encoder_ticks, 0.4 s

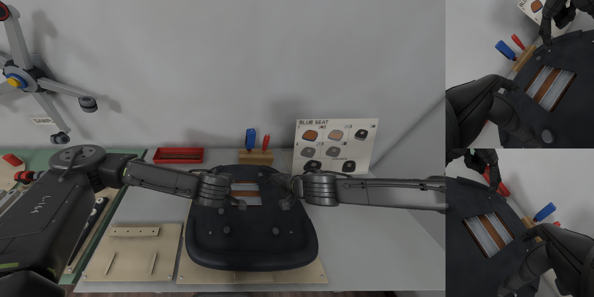R joints 104 65 -125 138 37 -53 75, 433 -183 966, 3 1 -100, 95 31 3, 81, tips 13 -11 103, 20 89 104, 5 89 105, -9 34 56, -18 33 50. L joints 82 26 -99 126 37 -82 88, 433 -16 967, 3 -1 -100, -95 31 -3, 81, tips 13 10 103, 20 -89 104, 6 -89 105, -9 -34 56, -18 -33 50. Torso joints 766. Base. Head 0 42. Camera 150 0 1442, 74 0 -68, 0 -100 0
3231,2789,624,3615,2465,1440,2896,81,13,-11,103,20,89,104,5,89,105,-9,34,56,-18,33,50,2978,2338,922,3477,2468,1119,3053,81,13,10,103,20,-89,104,6,-89,105,-9,-34,56,-18,-33,50,766,0,0,2048,2047,2525

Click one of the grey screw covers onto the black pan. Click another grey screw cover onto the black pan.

3228,2780,624,3597,2473,1450,2892,81,13,-10,103,20,89,104,6,89,105,-9,34,56,-17,32,50,2976,2339,922,3462,2472,1132,3043,81,13,10,103,19,-89,104,6,-89,105,-9,-34,56,-18,-33,50,766,-82,-2,2048,2047,2525
